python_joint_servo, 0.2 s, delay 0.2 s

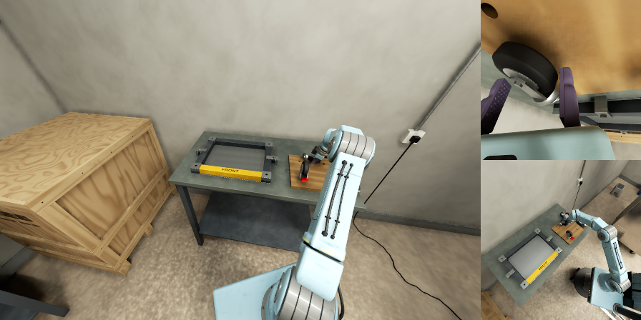R joints 45 53 5 67 -3 59 -111, 595 -428 36, 30 6 -95, -69 71 -17, 63. Torso joints 491. Camera 23 162 618, 75 -20 -63, -26 -96 0
arm.servo_j([0.792, 0.924, 0.095, 1.161, -0.048, 1.030, -1.941])
arm.gripper.move(0.063)
torso.move(0.491)

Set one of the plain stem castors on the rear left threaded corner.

arm.servo_j([0.789, 0.940, 0.094, 1.143, -0.050, 1.031, -1.940])
